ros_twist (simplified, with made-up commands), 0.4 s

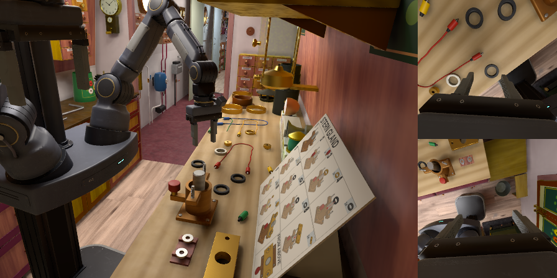R 371 -314 350, 0 0 -100, 0 -100 0, 110. L 438 171 94, 7 -5 -100, -59 -81 0, 60. Base. Camera 750 -629 453, -32 87 -38, 93 36 4

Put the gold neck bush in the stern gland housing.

right_twist: {linear: {x: 0.000, y: 0.000, z: 0.000}, angular: {x: 0.00, y: 0.00, z: 0.00}}
right_gripper: {position: 0.110}
left_twist: {linear: {x: 0.041, y: 0.239, z: -0.019}, angular: {x: -0.04, y: -0.06, z: 0.53}}
left_gripper: {position: 0.060}
cmd_vel: {linear: {x: 0.000, y: 0.000}, angular: {z: 0.000}}
